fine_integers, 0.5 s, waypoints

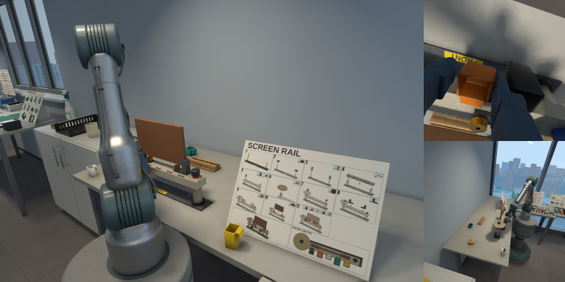R 207 408 108, 24 6 -97, -23 97 0, 52. Base. Camera -145 -645 588, 54 77 -34, 80 -59 -7
20703,40758,10812,-3416,28768,461,5243,0,0,0

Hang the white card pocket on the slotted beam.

20563,40938,20862,-3438,28771,474,5243,-5,-20,1
